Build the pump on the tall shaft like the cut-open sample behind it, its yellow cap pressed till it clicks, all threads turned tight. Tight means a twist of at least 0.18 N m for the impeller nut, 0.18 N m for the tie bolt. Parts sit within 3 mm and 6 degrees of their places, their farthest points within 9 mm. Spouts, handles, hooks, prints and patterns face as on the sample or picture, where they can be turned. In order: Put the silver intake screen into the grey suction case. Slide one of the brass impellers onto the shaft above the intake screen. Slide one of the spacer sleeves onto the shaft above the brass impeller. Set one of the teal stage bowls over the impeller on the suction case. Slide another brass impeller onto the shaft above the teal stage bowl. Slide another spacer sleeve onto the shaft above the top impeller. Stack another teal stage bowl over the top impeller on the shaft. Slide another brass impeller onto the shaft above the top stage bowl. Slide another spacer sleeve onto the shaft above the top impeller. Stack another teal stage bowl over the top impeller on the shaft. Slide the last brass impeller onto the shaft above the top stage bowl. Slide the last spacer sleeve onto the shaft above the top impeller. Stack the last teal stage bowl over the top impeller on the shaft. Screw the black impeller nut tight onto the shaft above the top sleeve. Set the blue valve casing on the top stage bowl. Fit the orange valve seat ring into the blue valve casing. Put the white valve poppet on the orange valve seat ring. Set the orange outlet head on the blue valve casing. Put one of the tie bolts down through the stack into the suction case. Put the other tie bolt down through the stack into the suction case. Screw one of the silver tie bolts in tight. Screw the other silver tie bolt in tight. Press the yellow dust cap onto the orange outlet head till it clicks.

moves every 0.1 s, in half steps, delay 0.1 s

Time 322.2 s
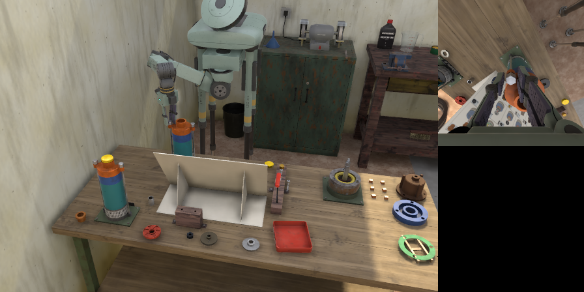C532 R443714648500600500572500570025e422672734

R498502499500404500500
R500502497500396500500e489530485
R500500497500398500500e496510492
R500500497500394500500
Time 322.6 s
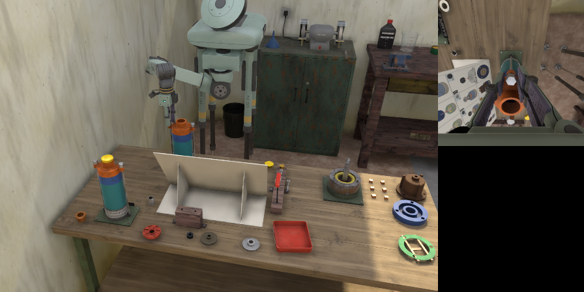C532 R443714648500600500511500599025e419679731

R500500497500396500500e500502497
R503502497500396500500e501498498
R503500500500398500500e503492500
R501500498500396500500e500502497
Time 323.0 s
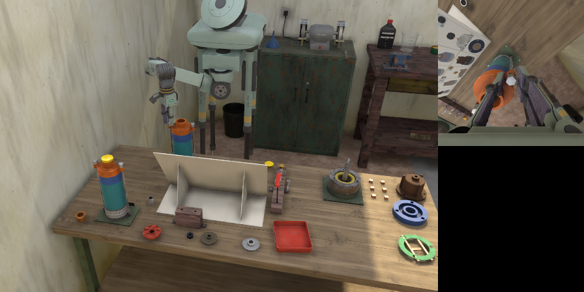C532 R443714648500600500430500571025e419680730

R501500498500398500500e502496501
R504500498500398500500e498504499
R503500500500394500500e502496501
R503500500500394500500e500500500
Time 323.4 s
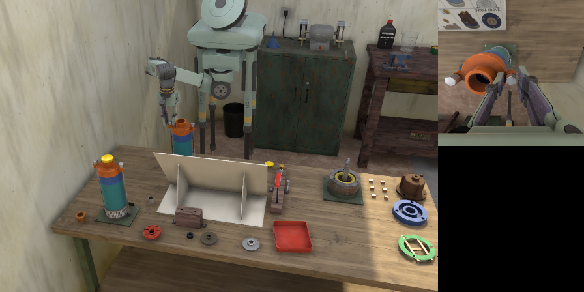C532 R444714647500600500400500502025e419679730

R502500501500396500500e501496506
R503500500498398499500e499504502
R502500501500420500500e499502502
R500500500500460500500
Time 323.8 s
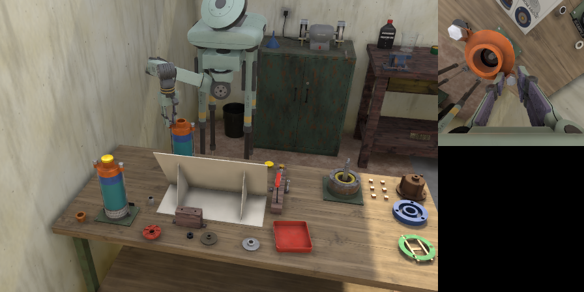C532 R444714647500600500420500440025e419680730

R500500500500490500500
hold
R500500500500500500482
hold
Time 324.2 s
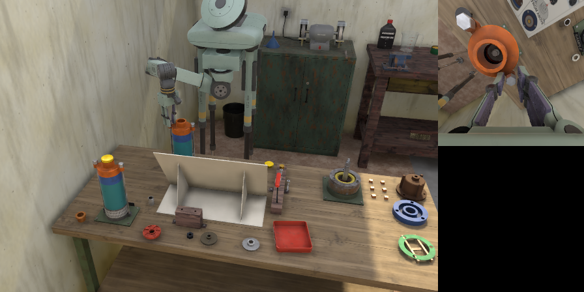C532 R444714647500600500427500432025e419680730

hold
hold
hold
hold
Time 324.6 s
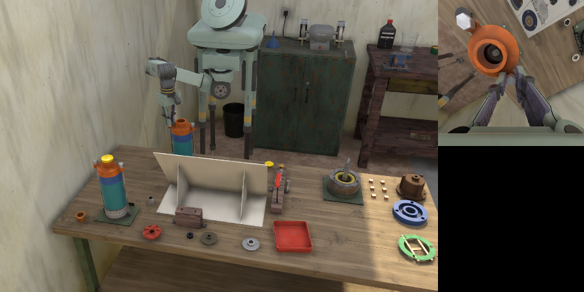C532 R444714647500600500427500432018e419680730

hold
hold
R500500500500524500500
R498500499500566500500
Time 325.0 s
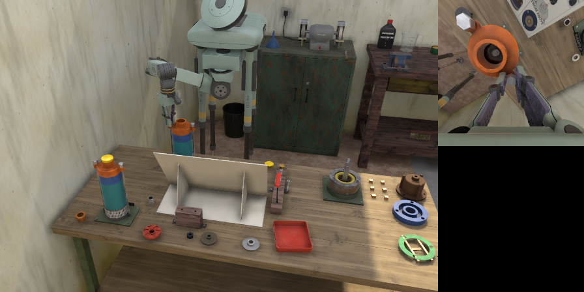C532 R444714647500600500425500434017e419680730

R498500499500594500500
R498500499500602500500
R497500500500602500500e508482506
R497500500500604500500e505490504
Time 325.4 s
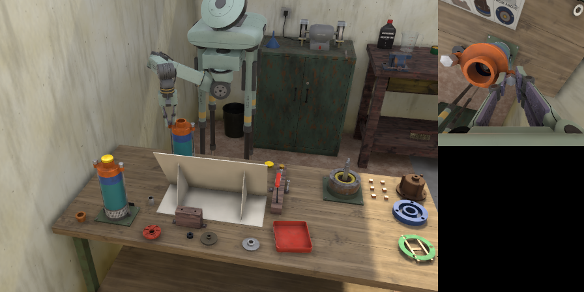C532 R444714647500600500400500496017e421673733

R497500500500606500500e500502500
R499500502500606500500e503496503
R499500502500604500500e500500500
R499500502500602500500e497504500
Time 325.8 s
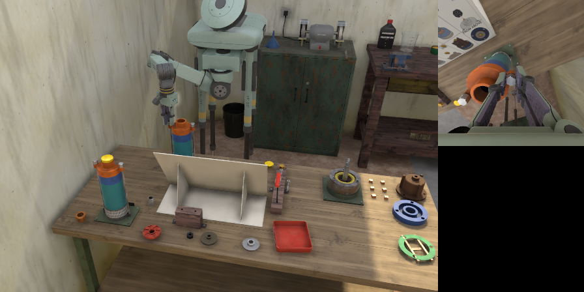C532 R443714647500600500427500568017e422672733

R499500502500604500500e497504500
R500500503500602500500e500498503
R500500503500606500500e502498504
R500500503500606500500e497506500
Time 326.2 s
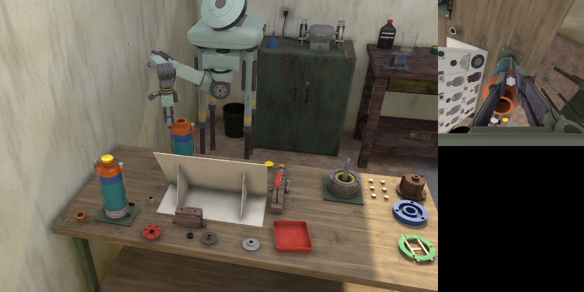C532 R443714648500600500496500600017e422672734

R502500501500604500500e500500503
R502500501500604500500e499500502
R502500501500580500500e497504500
R502500501500540500500
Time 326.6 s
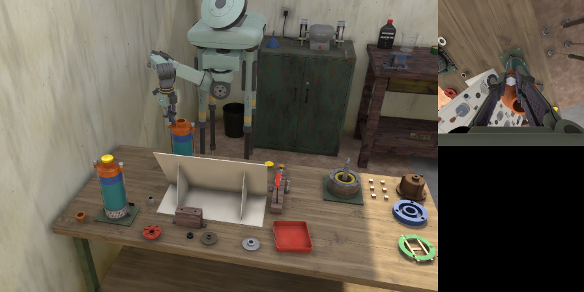C532 R443714649500600500566500575017e422672734

hold
hold
R500500500500500500510
R500500500500500500508
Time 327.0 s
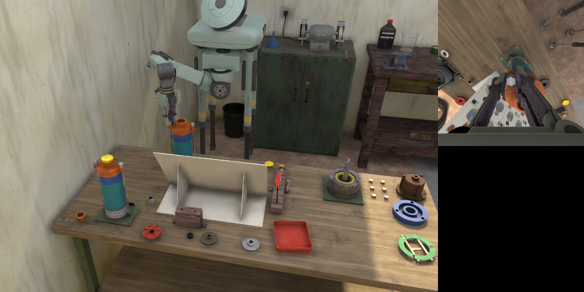C532 R443714649500600500573500568017e421673734

hold
hold
R500500500500492500500
R500500497500456500500
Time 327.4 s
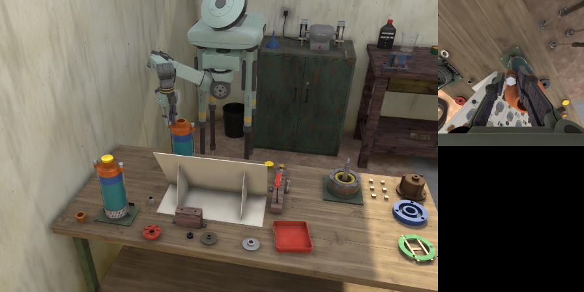C532 R443714649500600500573500569025e422673734

R500500497500418500500
R498502499500400500500
R498502499500396500500e492526488
R500500497500394500500e496514492
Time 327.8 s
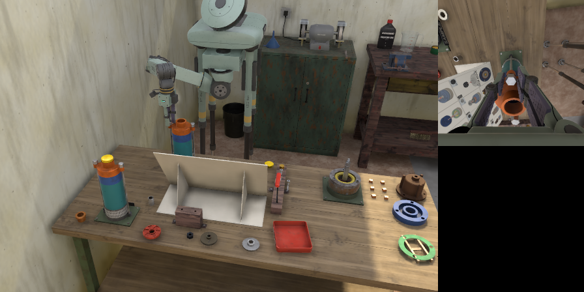C532 R443714648500600500521500598025e419678732

R500500497500396500500e501500496
R503500497500396500500e500500497
R503500497500394500500e501496498
R501500498500396500500e500500497
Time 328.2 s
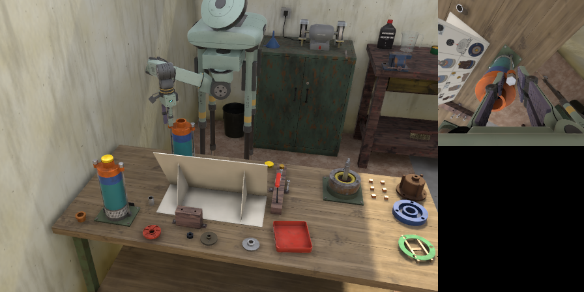C532 R443714648500600500445500584025e419680731

R501500498500396500500e500498500
R501502498500396500500e500500500
R503502500500398500500e498508496
R503500500500396500500e500502497
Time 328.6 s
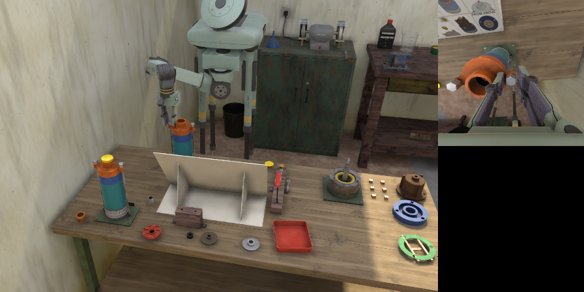C532 R444714647500600500402500521025e419679730

R503500500500396500500e499502502
R504502501500396500500e500498503
R503502500500404500500
R500502500500440500500
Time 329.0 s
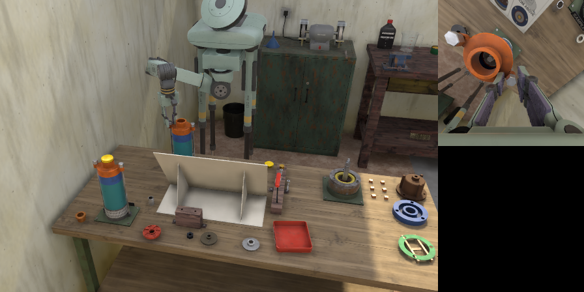C532 R444714647500600500416500446025e419680730

hold
hold
R499502502500500500483
hold
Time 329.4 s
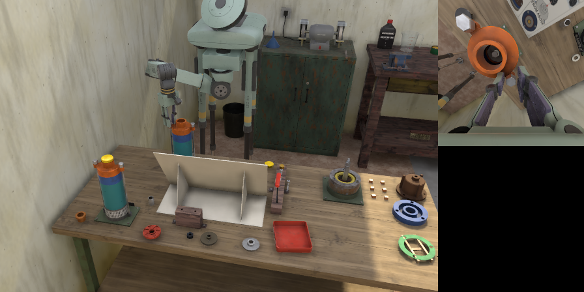C532 R444714647500600500427500432025e418682729

hold
hold
R500500500
hold
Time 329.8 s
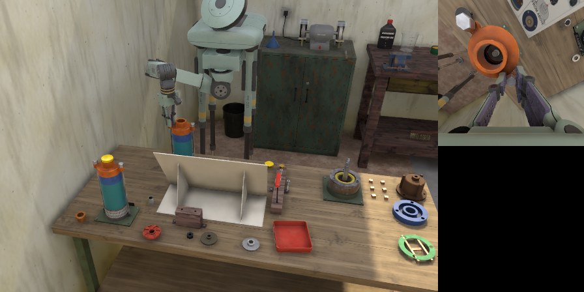C532 R444714647500600500427500432018e418682729

hold
hold
R500500500500508500500
R500500500500544500500
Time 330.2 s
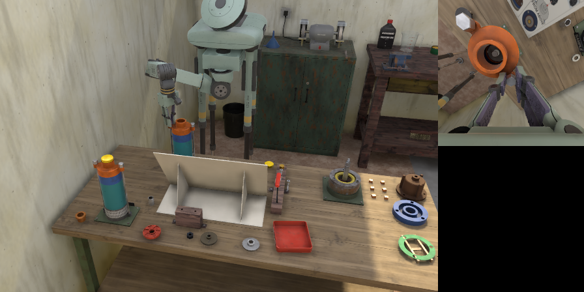C532 R444714647500600500426500432017e418682729

R498500499500582500500
R497500500500602500500
R497500500500606500500
R497500500502606501500e512470510
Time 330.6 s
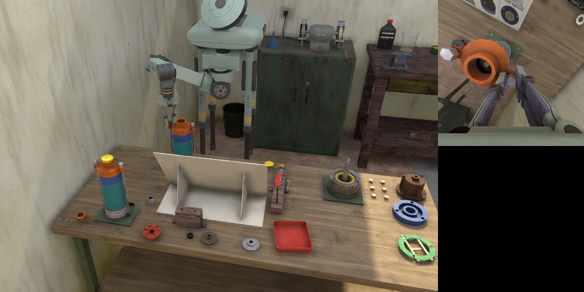C532 R444714647500600500401500486017e420676731

R499500502502604501500e507482504
R499500502502604501500e503494503
R499500502502606501500e502496501
R499500502502604501500e497506500
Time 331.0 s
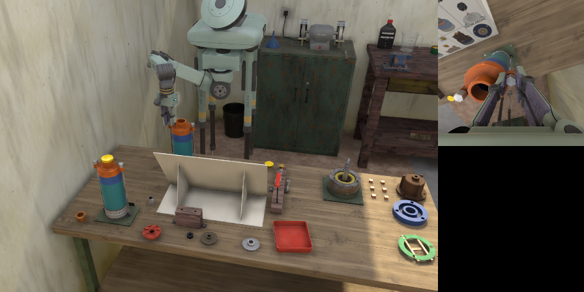C532 R443714647500600499420500560017e422672733

R500500503502604501500e502496501
R500500503503606500500e500500500
R500500503503604500500e500498500
R502500501501606498500e498502499
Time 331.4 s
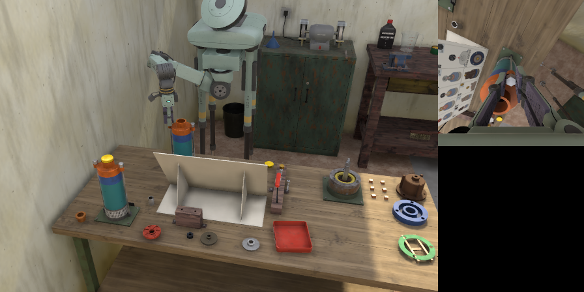C532 R443714648500600499486501599017e422673734

R503500503501606498500e503496500
R503500503500604500500e500502500
R502500501500596500500e498502499
R503500500500562500500
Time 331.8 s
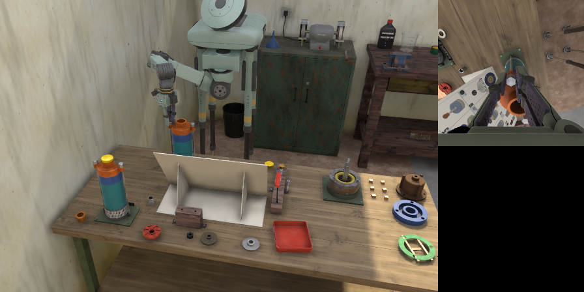C532 R443714649500600500560500580017e422673734

hold
hold
R501500498500500500500
R501500498500500500510
R501500498500500500508
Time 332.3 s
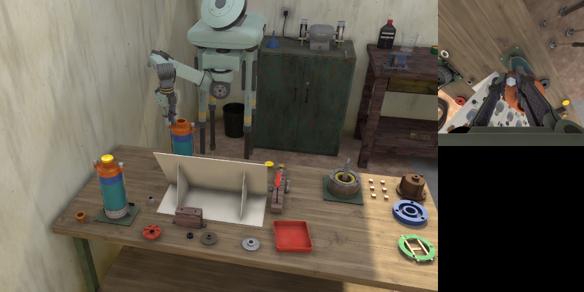C532 R443714649500600500573500568017e422672734

hold
hold
R500502500500492500500
R498502499500456500500e489526491
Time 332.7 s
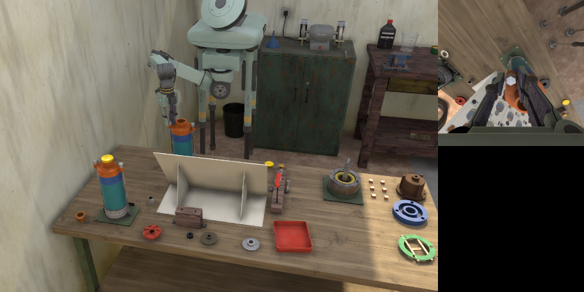C532 R443714648500600500573500568025e422672734

R498502499500416500500
R498502499500398500500
R498502499500396500500e492522488
R500502497500394500500e496510492
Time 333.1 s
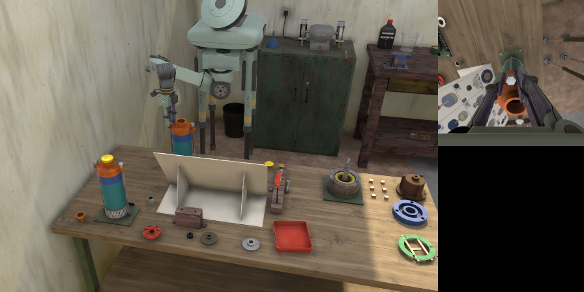C532 R443714648500600500521500598025e419679731

R498502496500394500500e501498498
R500502497500396500500e501500498
R501500498499396502500e498508493
R506502499499396502500e500502497
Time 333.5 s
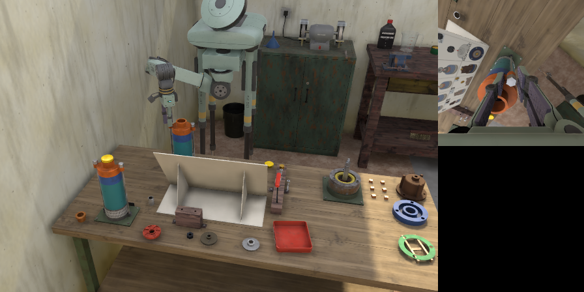C532 R443714647500600500454500589025e419679731

R503502500500398500500e500500497
R503502500502396501500e501496498
R503502500500394500500e500502497
R503502500500396500500e501498498
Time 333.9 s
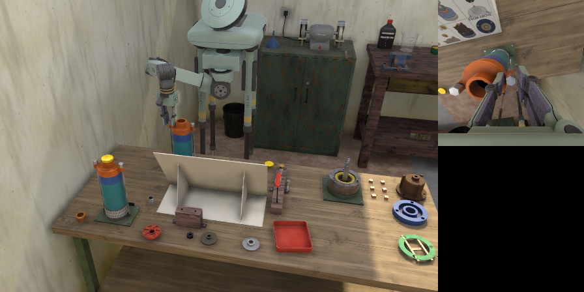C532 R444714647500600500405500530025e419680730

R503502500500396500500e500500500
R502502501500398500500e502496501
R502502501500404500500
R500502503500440500500
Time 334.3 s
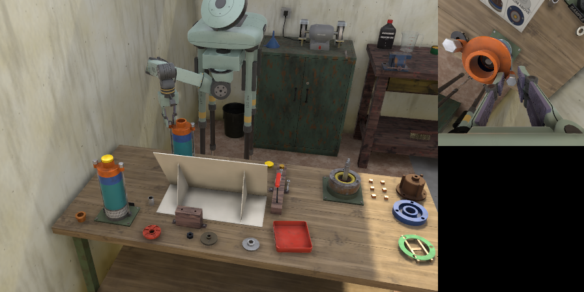C532 R444714647500600500411500454025e419679730

R500502500500480500500
hold
R500502500500500500482
hold
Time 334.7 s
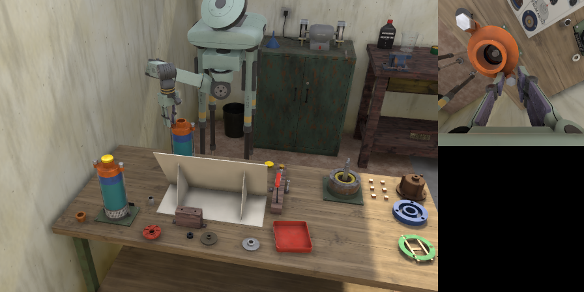C532 R444714647500600500427500432025e418681729

hold
hold
hold
hold
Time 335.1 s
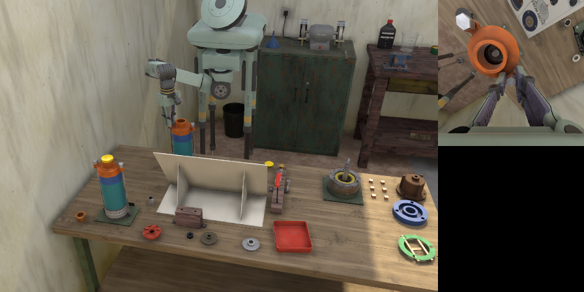C532 R444714647500600500427500432018e418682729

hold
hold
R500502500502506501500
R500502500502540501500
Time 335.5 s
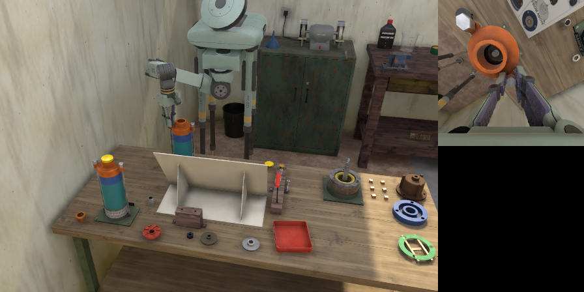C532 R444714647500600500427500432017e418682729

R497502500502574501500
R497502500502590501500
R497502500502594501500
R499502502502594501500
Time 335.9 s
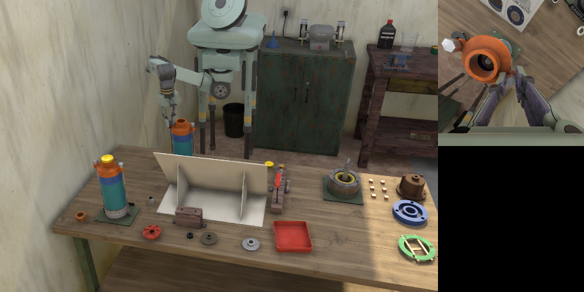C532 R444714647500600500404500471017e420677731

R499502502502592501500e506484505
R499502502502596501500e503492503
R499502502502586501500e498504499
R499502502502558501500e495510496
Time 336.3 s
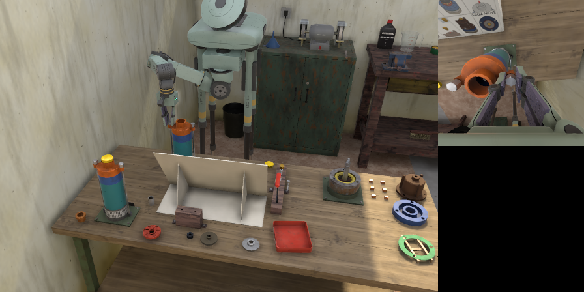C532 R443714647500600499408500539017e422672733

R502502501
hold
hold
R502502501500548500500e505490504
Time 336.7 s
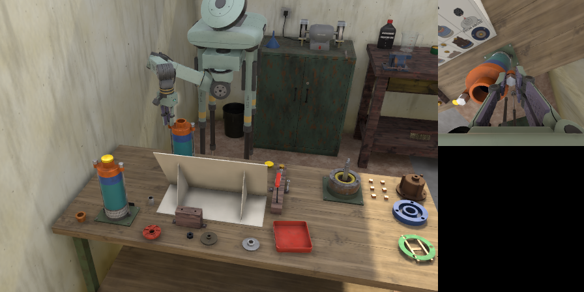C532 R443714647500600500420500559017e421674733

R500502503500590500500e503494503
R500502503500608500500e503494505
R500502503501602498500e500500500
R502502501501568498500
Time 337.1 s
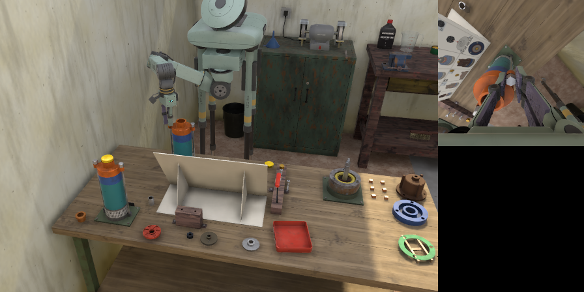C532 R443714648499600500457500591018e422673733

R502502501500530500500
hold
R500502500
R500502500500504500510
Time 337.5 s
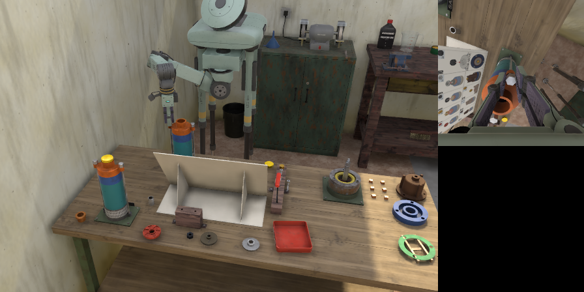C532 R443714648499600500485500599019e422672734

R500502500500504500507
hold
hold
hold
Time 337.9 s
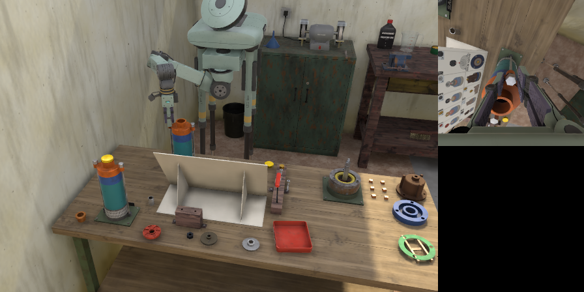C532 R443715648499600500486500599026e422672734

hold
R500476500
R500450500e506488492
R500442500e504494485
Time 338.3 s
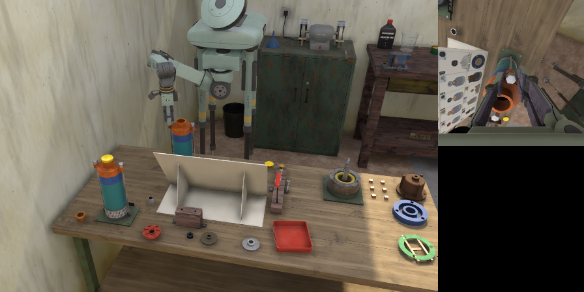C532 R443711648500600500487500599026e422672734

R501450498e504494485
R501472498
R500490500
hold
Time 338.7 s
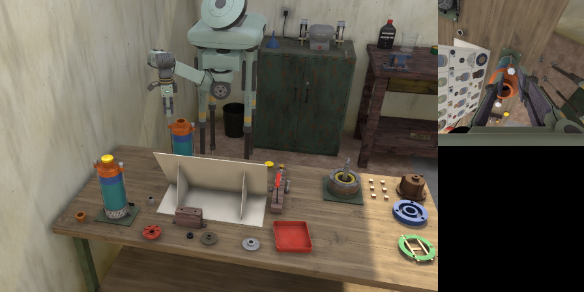C532 R443702648500600500486500599026e423670731

hold
R500500500
hold
Re495510493
Re487528487
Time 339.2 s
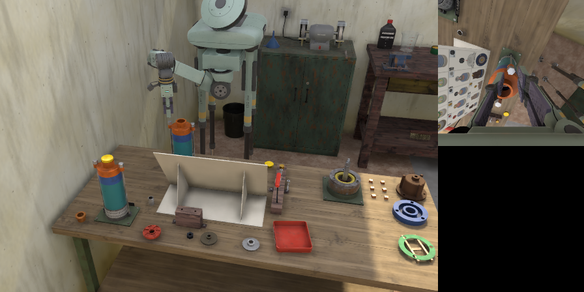C532 R443702648499600500486500599026e423670731

Re483542480
Re487536481
hold
hold
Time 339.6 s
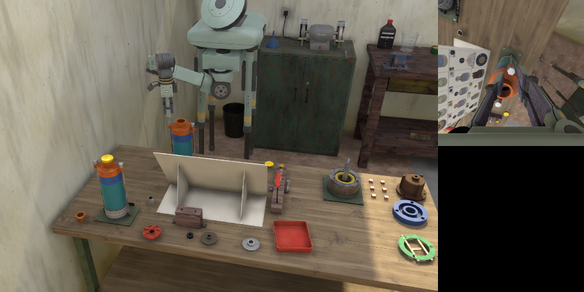C532 R443702648500600500486500599026e420677728

hold
B503498500
B512493500
B524487500
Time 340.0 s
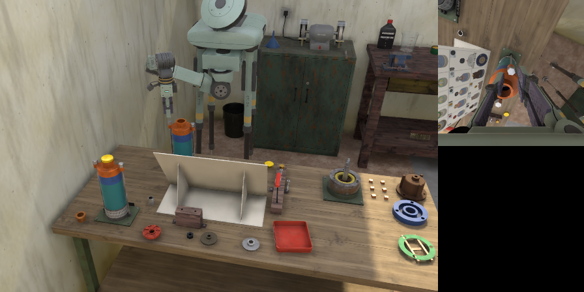C532 R443702647499600500486500599026e420677727

R497504497501500498500 B536480500
B544475500
B551471500
B552470500
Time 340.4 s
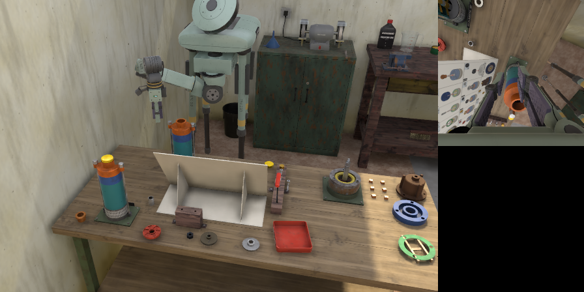C532 R430702633500600500486500599026e409677715

B551471500
R500500500 B546474500
B539478500
B529483500
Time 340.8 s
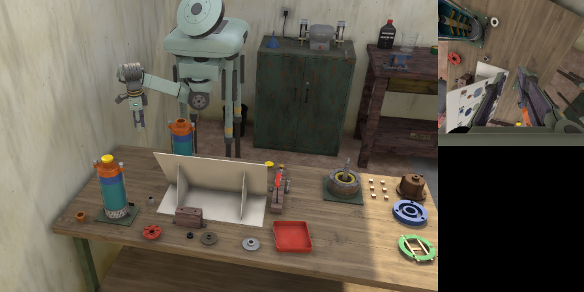C532 R413703614500600500486500599026e392677696

B518490500
hold
hold
hold
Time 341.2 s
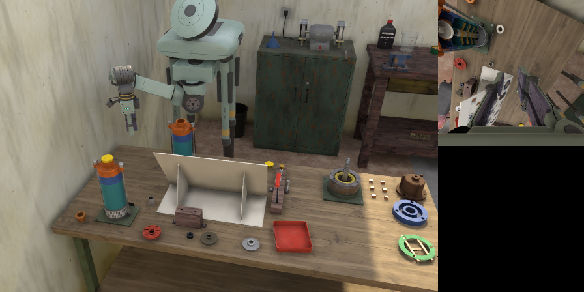C532 R408703609500600500486500599026e386677688

hold
hold
hold
hold
R507500504500492500500e505486509
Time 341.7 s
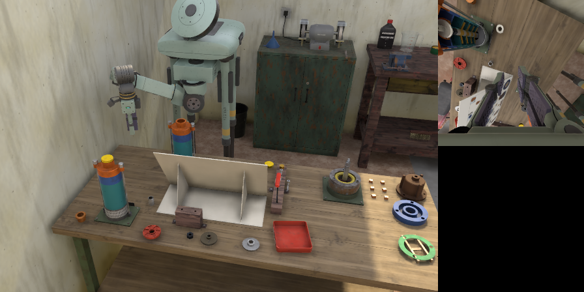C532 R409702609500600500486500599026e386677689

R515498507500482500500e508476515
R519496511500472500500e504488511
R522498511500464500500e499502502
R524498512500462500500
